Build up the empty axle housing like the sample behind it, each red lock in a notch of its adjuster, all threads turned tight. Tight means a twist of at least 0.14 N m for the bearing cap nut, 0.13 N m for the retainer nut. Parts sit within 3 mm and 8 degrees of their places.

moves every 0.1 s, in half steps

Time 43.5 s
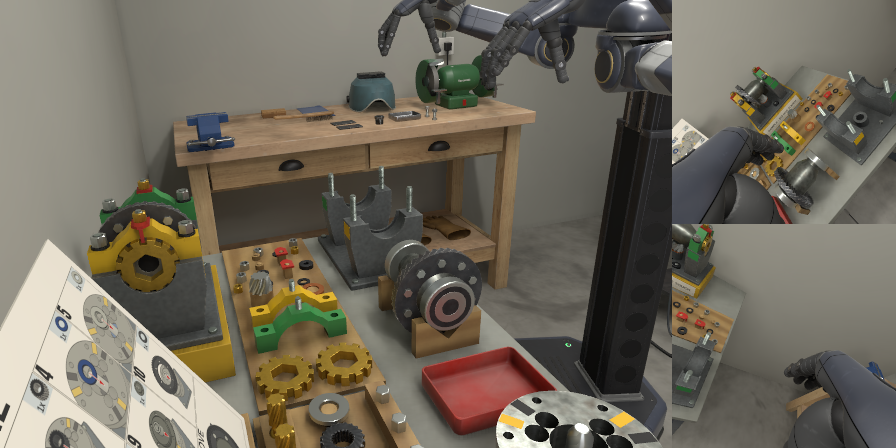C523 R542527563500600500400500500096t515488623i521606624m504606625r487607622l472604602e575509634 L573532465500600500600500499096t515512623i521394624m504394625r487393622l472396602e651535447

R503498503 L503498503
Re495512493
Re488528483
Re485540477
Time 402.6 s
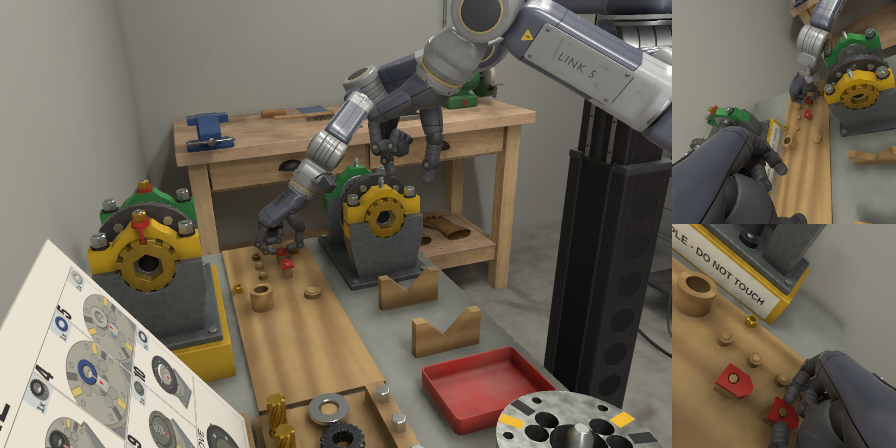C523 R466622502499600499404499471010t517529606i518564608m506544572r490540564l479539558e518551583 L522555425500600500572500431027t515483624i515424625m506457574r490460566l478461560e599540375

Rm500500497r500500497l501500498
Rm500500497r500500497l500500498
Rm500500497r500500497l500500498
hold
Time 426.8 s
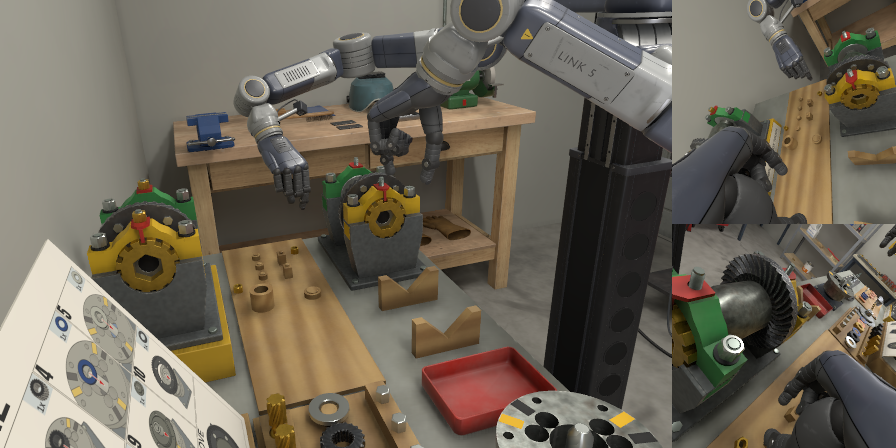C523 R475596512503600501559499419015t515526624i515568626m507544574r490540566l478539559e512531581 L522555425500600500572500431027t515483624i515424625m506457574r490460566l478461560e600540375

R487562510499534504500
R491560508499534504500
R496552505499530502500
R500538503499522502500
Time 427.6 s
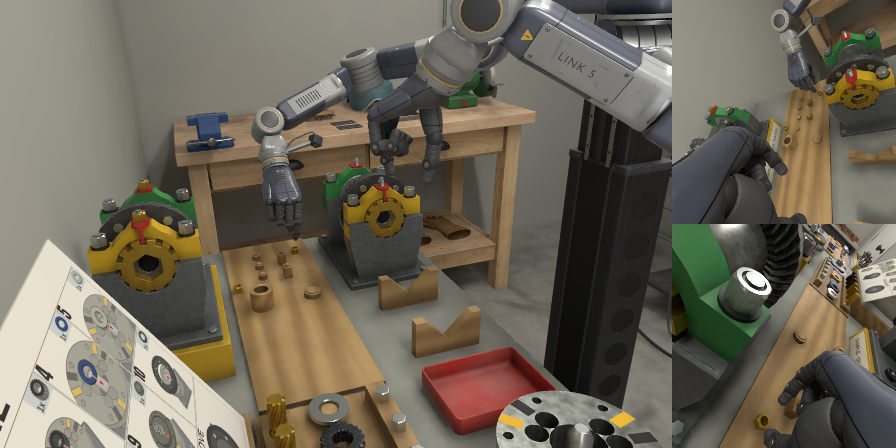C523 R472614514500600500529500404015t515526624i515568625m507544574r490540566l478539559e516540586 L522555425500600500572500431027t515483624i515424625m506457574r490460566l478461560e600540375

hold
hold
R503506500499512502500e502498504
R503514500499526502500
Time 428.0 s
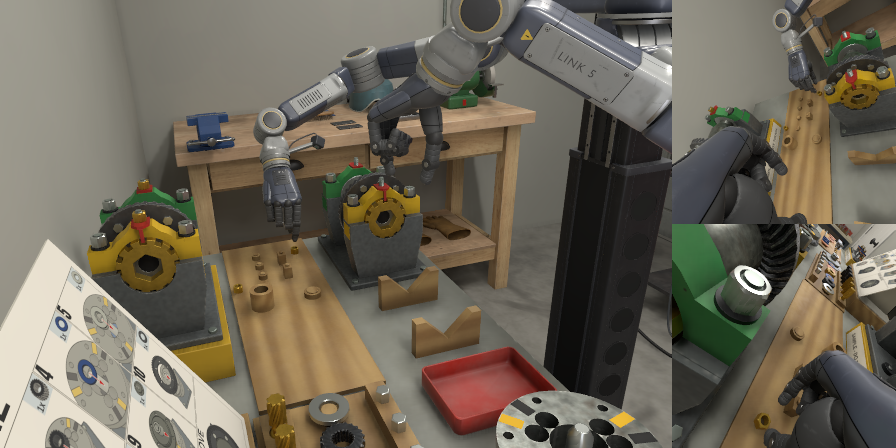C523 R472615514500600500522500402015t515526624i515568625m507544574r490540566l478539559e517540587 L522555425500600500572500431027t515483624i515424625m506457574r490460566l478461560e600540375

R503524500500528500500
R503532500500522500500
R502534501500514500500
R502530501
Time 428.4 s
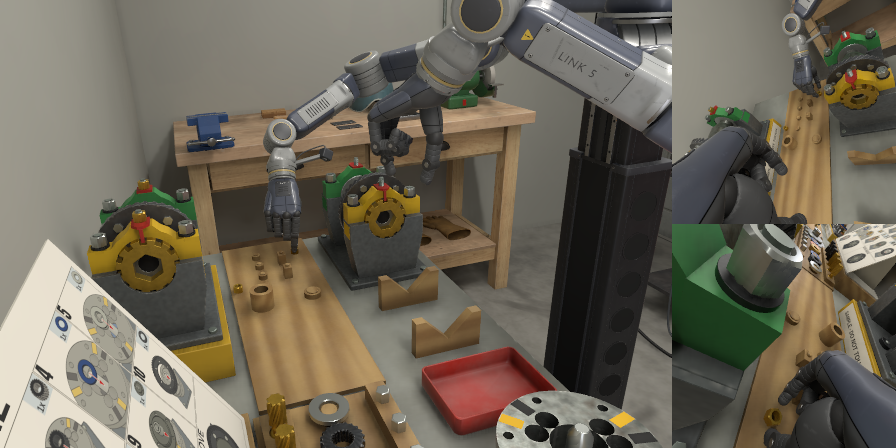C523 R472621514500600500508500400015t515526624i515568625m507544574r490540566l478539559e519543589 L522555425500600500572500431027t515483624i515424625m506457574r490460566l478461560e600540375

R502518501e496508492
hold
hold
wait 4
R501496498
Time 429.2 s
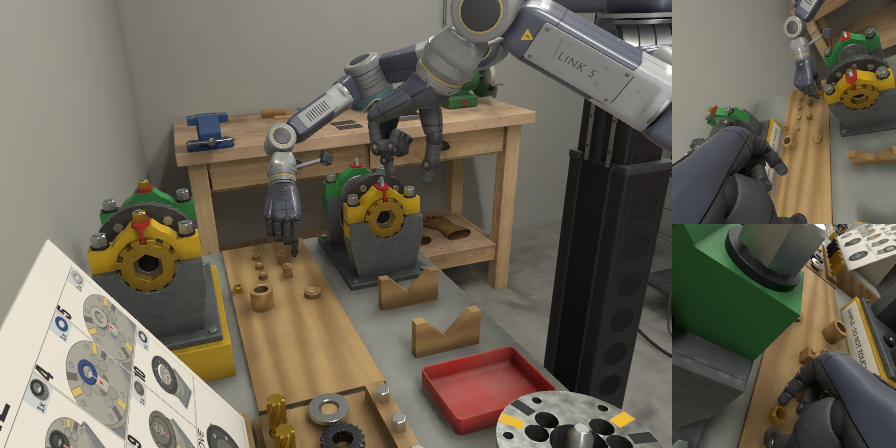C523 R472623514500600500508500400015t515526624i515568625m507544574r490540566l478539559e519544589 L522555425500600500572500431027t515483624i515424625m506457574r490460566l478461560e600540375

hold
R502498501
hold
Rt500504500i500496500
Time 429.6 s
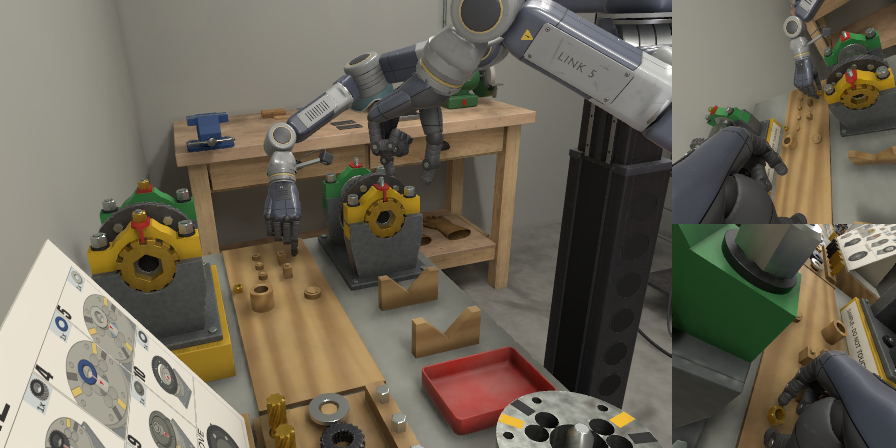C523 R472623514500600500508500400015t515526624i515568625m507544574r490540566l478539559e519544589 L522555425500600500572500431027t515483624i515424625m506457574r490460566l478461560e600540375

Ri500495500
Rt500504500i500495500
Rt499504500i500495500
Rt500503500i501495500
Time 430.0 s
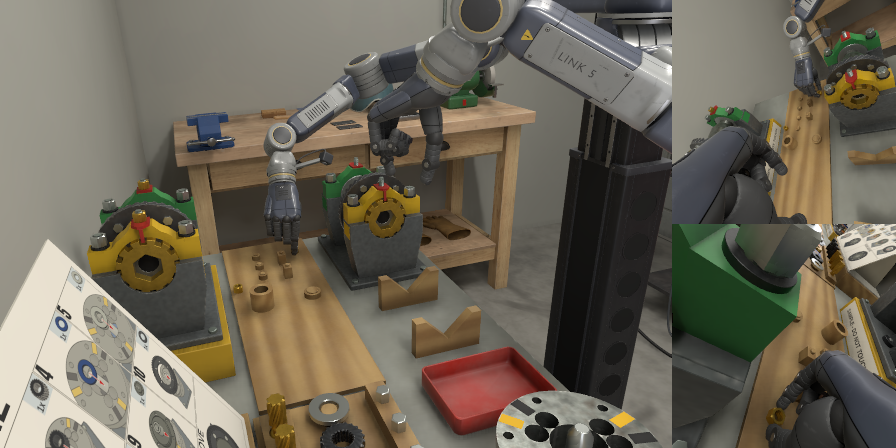C523 R472623514500600500508500400008t515530624i515562626m507544574r490540566l478539559e519544589 L522555425500600500572500431027t515483624i515424625m506457574r490460566l478461560e600540375

Rt500504500i501494500
Rt500501499i500497499
Rt501506498i501494497m500500499r500500499l500500499
Rt501511497i501491496m500500497r500500497l501500497
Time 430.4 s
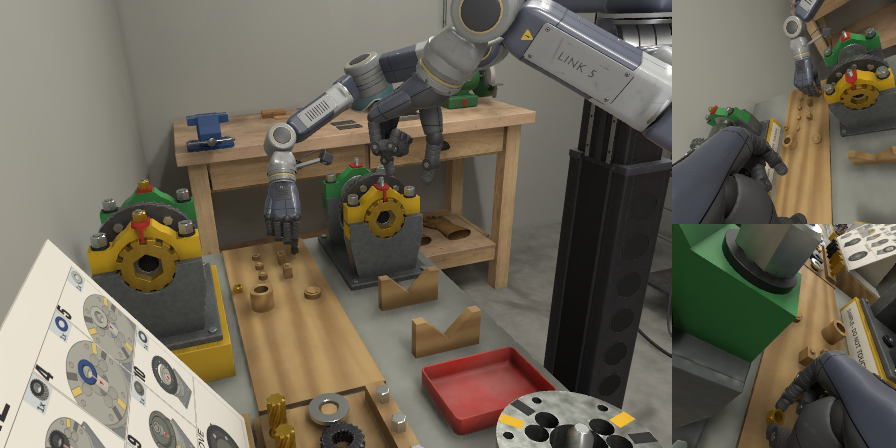C523 R472623514500600500508500400006t515531624i516559625m507544574r490540566l478539559e519544589 L522555425500600500572500431027t515483624i515424625m506457574r490460566l478461560e600540375

Rt501512497i501490497
Rm500500497r500500497l501501497
Rt501510497i502490497m500500497r500500497
Rm500500497r500500497l500500498
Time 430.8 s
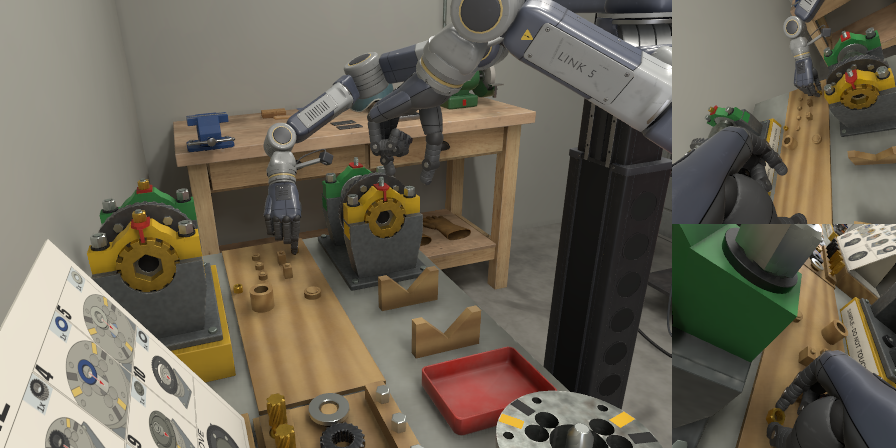C523 R472623514500600500508500400004t515532624i516560625m507544570r490540562l479540556e519544589 L522555425500600500572500431027t515483624i515424625m506457574r490460566l478461560e600540375

Rm500500497r500500497l500500498
hold
Rm500500497r500501497l500501498
R503498500e506520499
Rm500500497l500501498e514540502
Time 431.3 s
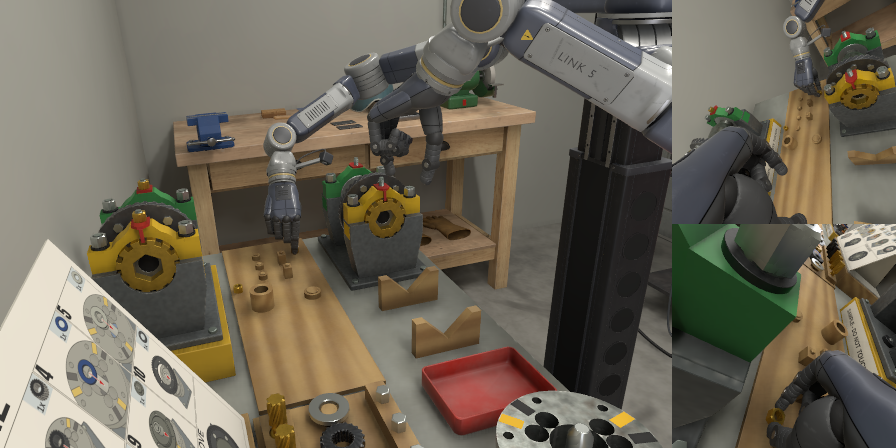C523 R472623514500600500508500400004t515532624i516559625m507544566r490541558l479541553e519545589 L522555425500600500572500431027t515483624i515424625m506457574r490460566l478461560e600540375

Rm500500497r499501499e520552498
Re519554493
Re519552490
Rt502510497m500501500r500502499e520552485
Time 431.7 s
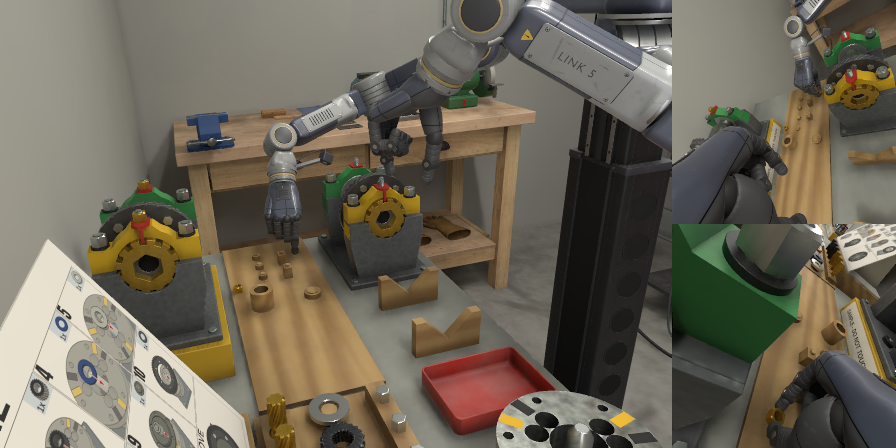C523 R472623514500600500508500400004t515532624i516559625m507544563r490542557l478541551e524557588 L522555425500600500572500431027t515483624i515424625m506457574r490460566l478461560e600540375

R502494501e518548484
R502476501502502501500e512528492
R503452500502506501500
R504424501500512500500
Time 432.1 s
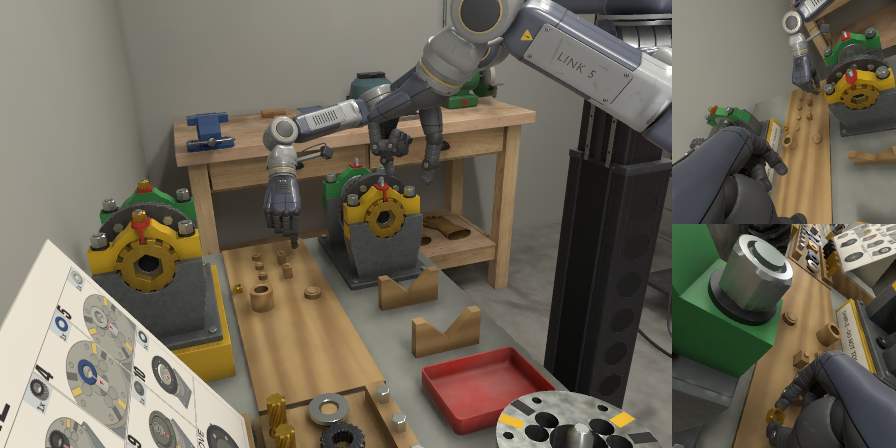C523 R472618514500600500505500400005t516532624i516560625m507545563r490543556l478541551e527563588 L522555425500600500572500431027t515483624i515424625m506457574r490460566l478461560e600540375

R509406502500518500500
R516398506500522500500e503460534
R524396509500522500500e505456538
R532398511500522500500e509458536
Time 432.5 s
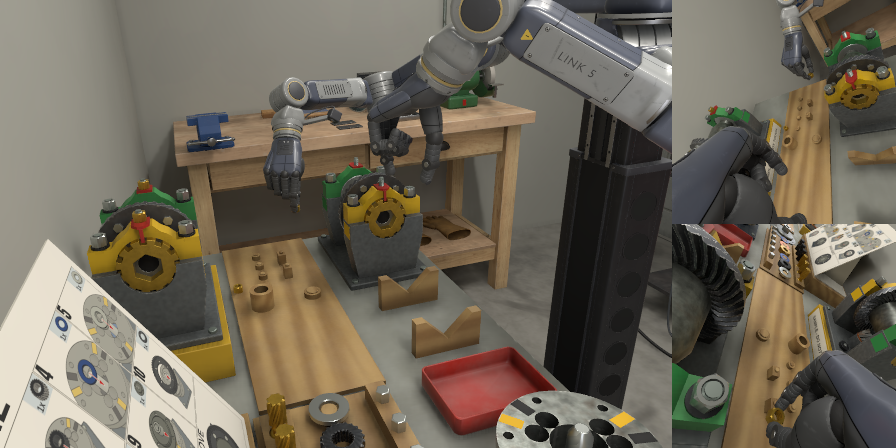C523 R474599514499600500492500400005t516532624i516560625m507545563r490543556l478541551e528555595 L522555425500600500572500431027t515483624i515424625m506457574r490460566l478461560e600540375

R541402513498524499500e515462536
R552408519498524499500e522462539
R563418524501524498500e530466543
R575430529501524498500e538474542
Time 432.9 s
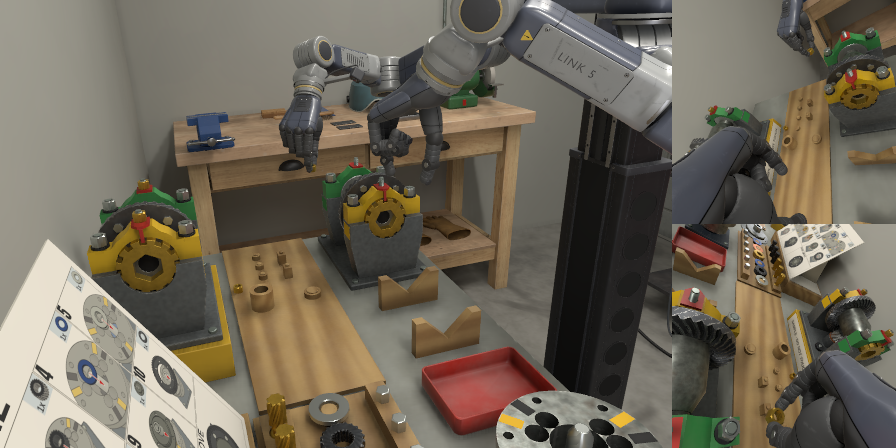C523 R484578518499600500474500403005t516532624i516560625m507545563r490543556l478541551e534546604 L522555425500600500572500431027t515483624i515424625m506457574r490460566l478461560e600540375

R584448531498522499500e553480546
R590474533498522499500
R584498531500520500500
R556516520501514498500
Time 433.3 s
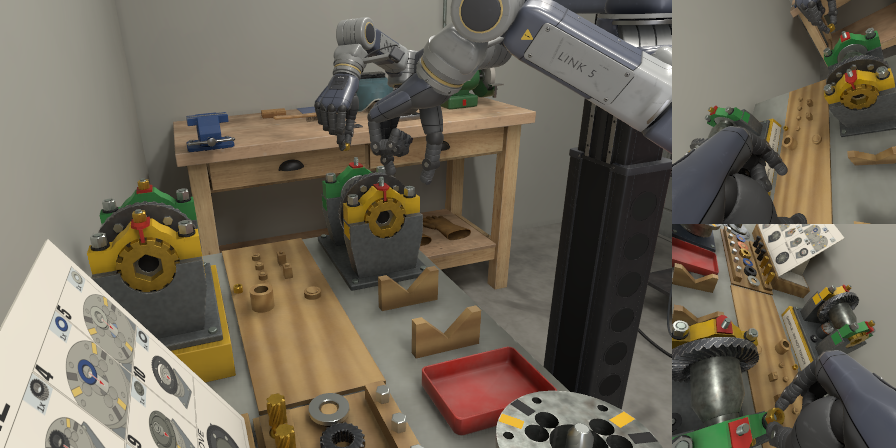C523 R502569525499600500458500409005t516532624i516560625m507545563r490543556l478541551e548545614 L522555425500600500572500431027t515483624i515424625m506457574r490460566l478461560e599540375

R529524509500510497500
R512518502
R504506501
hold
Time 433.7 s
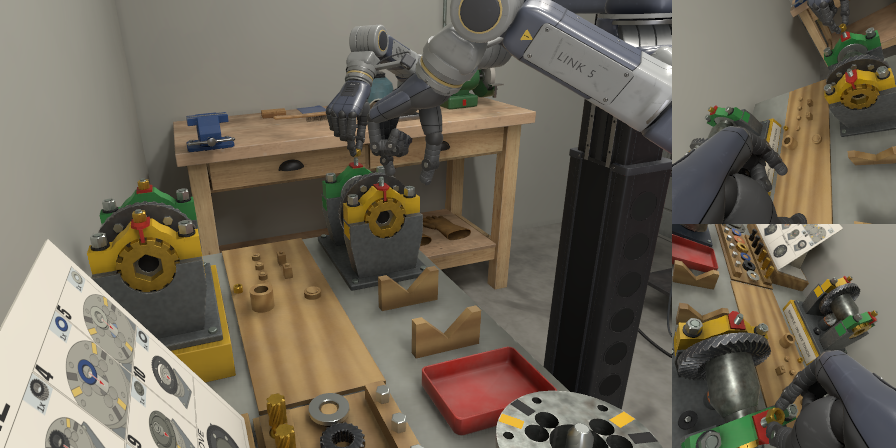C523 R508573526500600500452500412005t516532624i516560625m507545563r490543556l478541551e552548615 L522555425500600500572500431027t515483624i515424625m506457574r490460566l478461560e599540375

hold
hold
hold
R500504500
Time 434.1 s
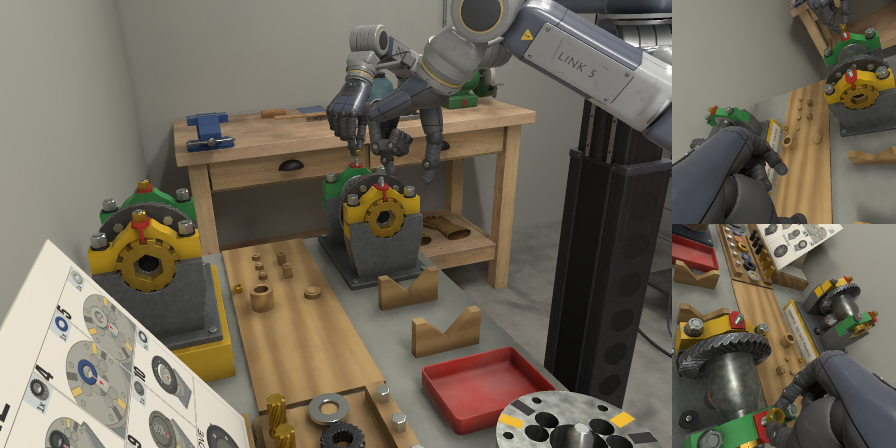C523 R508573526500600500452500412005t516532624i516560625m507545563r490543556l478541551e552548615 L522555425500600500572500431027t515483624i515424625m506457574r490460566l478461560e599540375

R500512500
R502514501
R502514501
hold
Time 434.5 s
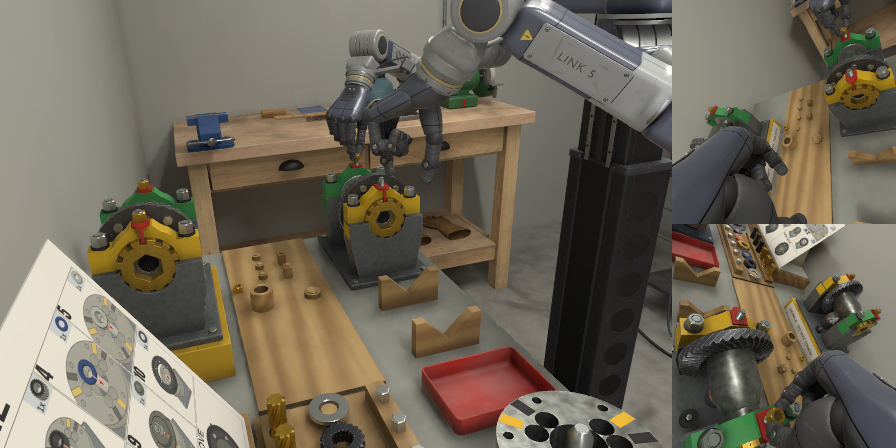C523 R507576526500600500452500412005t516532624i516560625m507545563r490543556l478541551e553550615 L522555425500600500572500431027t515483624i515424625m506457574r490460566l478461560e599540375

R502502501
hold
hold
Rt501505499i501495499
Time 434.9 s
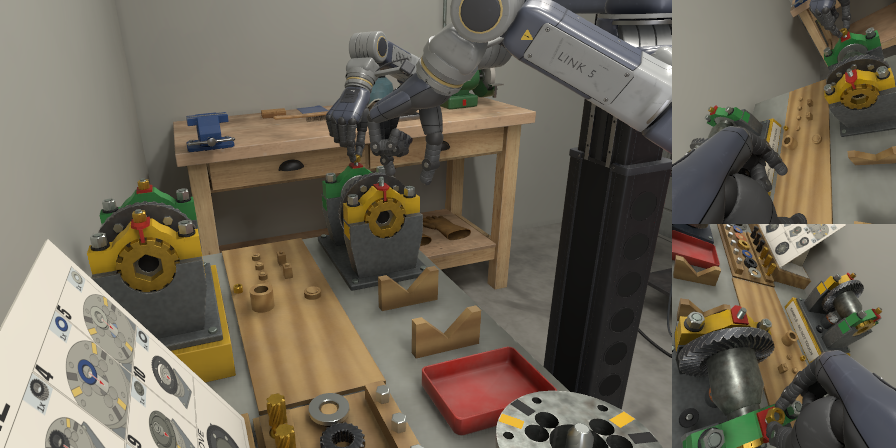C523 R507576526500600500452500412005t516533624i516560625m507545563r490543556l478541551e553550615 L522555425500600500572500431027t515483624i515424625m506457574r490460566l478461560e599540375

Rt499500500i500499500
Rt500498500i500501500
Rt500498500i500502500
hold
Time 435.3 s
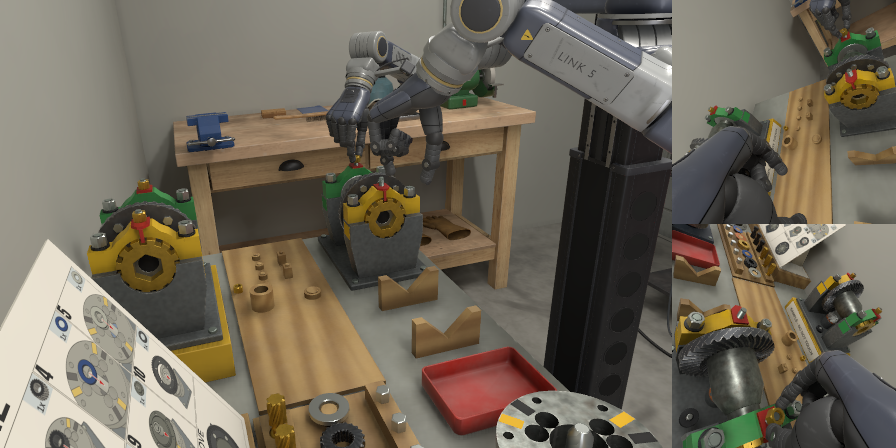C523 R507576526500600500452500412008t515530624i516562626m507545563r490543556l478541551e553550615 L522555425500600500572500431027t515483624i515424625m506457574r490460566l478461560e599540375

Rt500499500
R513500503500494500500t500501500
R529500509500482500500t499500500i499501499m500499504r500498503l500499501
R517500514500474500500t499500500e515502507
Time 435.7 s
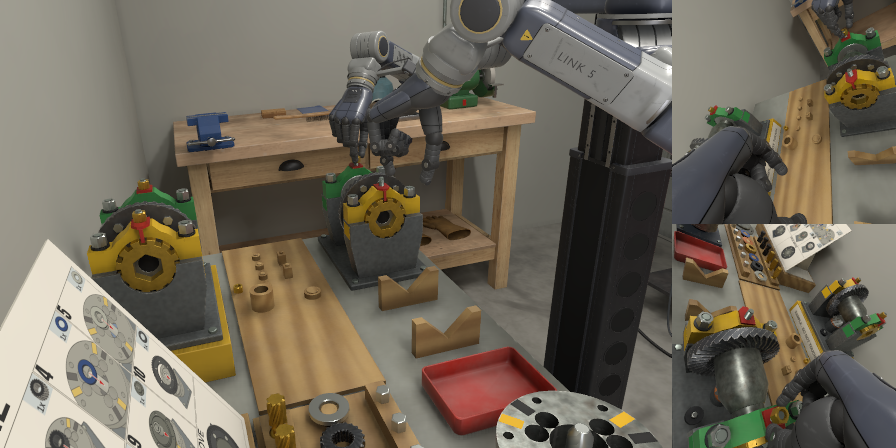C523 R510576527500600500458500409010t515530624i516566626m507545564r490543557l478541551e555551615 L522555425500600500572500431027t515483624i515424625m506457574r490460566l478461560e599540375

R478500521500474500500t500499500l500500501e492492501
R457500508500474500500r500500502l500500502
R461500481502474501500t501500500i500494499m500500501
R497500466500474500500i500494499
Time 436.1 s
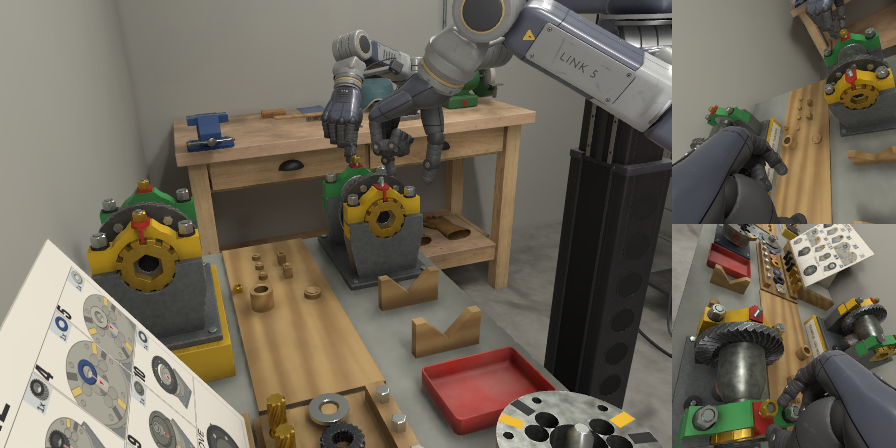C523 R505577528500600500475500403010t515530624i515566625m507544567r490541560l478541553e549549613 L522555425500600500572500431027t515483624i515424625m506457574r490460566l478461560e599540375

R539500475500478500500i500499500m500500502r500500502l501499503
R552498499499486502500r500499503l501498503
R541498526m500500502r500500502
R503498537m499500502r500500502l500500501
